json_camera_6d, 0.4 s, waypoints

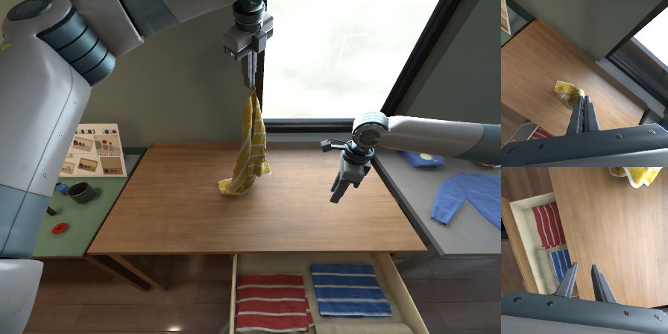R 285 92 631, 0 70 71, 34 -67 66, 34. L -4 -265 584, 0 38 92, 69 -67 28, 2. Base. Head 0 45. Camera 1578, 0 -70 -71
{"right": {"position": [0.285, 0.092, 0.631], "rotation": [-0.940, -0.242, 0.239, 0.341, -0.668, 0.662], "gripper": 0.034}, "left": {"position": [-0.004, -0.265, 0.584], "rotation": [-0.720, -0.640, 0.267, 0.694, -0.665, 0.277], "gripper": 0.002}, "base": [0.000, 0.000, 0.000], "head": [0.001, 0.787]}

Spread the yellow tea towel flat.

{"right": {"position": [0.283, 0.091, 0.632], "rotation": [-0.940, -0.241, 0.240, 0.340, -0.667, 0.663], "gripper": 0.034}, "left": {"position": [-0.006, -0.266, 0.585], "rotation": [-0.721, -0.639, 0.267, 0.693, -0.666, 0.277], "gripper": 0.005}, "base": [0.000, 0.000, 0.001], "head": [0.001, 0.784]}
